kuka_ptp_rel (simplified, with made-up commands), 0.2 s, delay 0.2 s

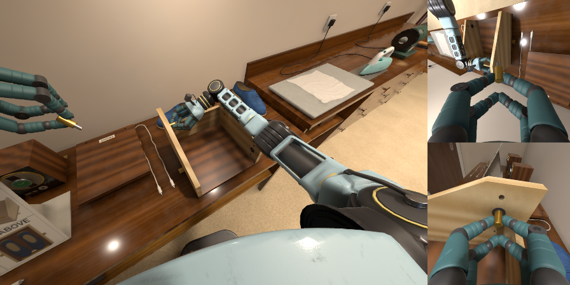R joints 58 9 -38 43 100 -87 -4, 570 5 158, -20 88 -43, 95 28 14, 6, tips 18 -12 129, 19 11 130, -19 5 128, -19 -4 128. L joints 137 76 -102 118 -55 78 150, 415 195 408, 30 -52 -80, -13 81 -57, 6, tips 19 11 130, 19 -11 130, -19 -5 128, -19 5 128. Torso joints 753. Base. Camera 128 -27 591, 57 -17 -80, -29 -96 0

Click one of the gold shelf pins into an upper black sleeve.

R: PTP_REL {A1 0.48, A2 0.60, A3 0.52, A4 -1.61, A5 0.30, A6 -1.22, A7 -1.40}
R: GRIP(0.0)
L: PTP_REL {A1 -0.06, A2 -0.68, A3 -0.03, A4 -0.10, A5 -0.07, A6 -0.29, A7 0.38}
L: GRIP(0.0)
SET_base({forward -0.1, left 0.4, turn_left 0.10})
